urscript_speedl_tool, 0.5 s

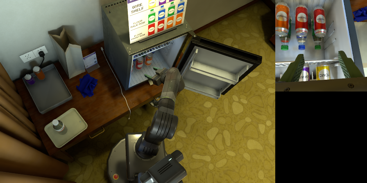R 192 1273 659, -55 59 59, -73 0 -69, 65. Base. Camera 2343, 8 92 38, 100 -9 0

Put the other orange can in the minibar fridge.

speedl(in_tool([0.018, 0.250, 0.096, -0.08, 0.69, -0.09]), a=5)
rq_move(104)
set_base([0.000, 0.000, 0.000])
